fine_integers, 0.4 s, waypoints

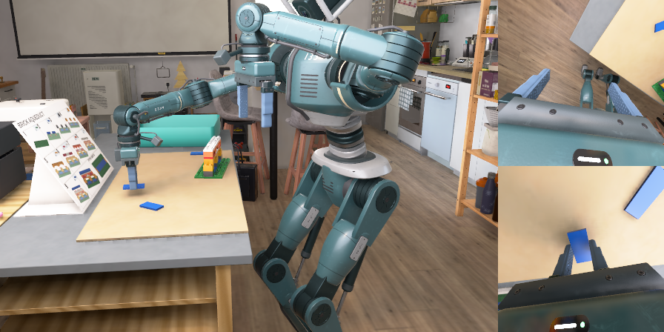R 606 -165 43, 0 2 -100, 25 97 2, 31. L 402 273 302, 1 -1 -100, 0 -100 1, 110. Base. Camera 826 1175 487, -40 -87 -29, -91 42 -2
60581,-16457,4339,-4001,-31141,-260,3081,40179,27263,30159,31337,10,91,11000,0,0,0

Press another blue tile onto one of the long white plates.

50680,-19558,10065,3680,-31196,-173,0,40174,27245,30162,31344,11,96,11000,-3,-10,-2
